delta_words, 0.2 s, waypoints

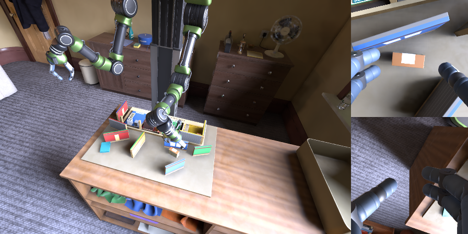R -601 522 849, 0 100 0, 95 0 31, 30, tips 0 -24 146, 12 23 146, -12 23 147. L 55 704 553, 17 94 30, 85 1 -53, 70, tips 0 44 145, 12 -43 147, -12 -43 147. Base. Camera 825, 6 68 73, 100 -8 0

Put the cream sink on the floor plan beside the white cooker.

R right 0 close 1t500501500i500500500m500500500 L left 1 down 32 away 1 tipaway 0 open 1t500500500i500499500m500500500 B500500500
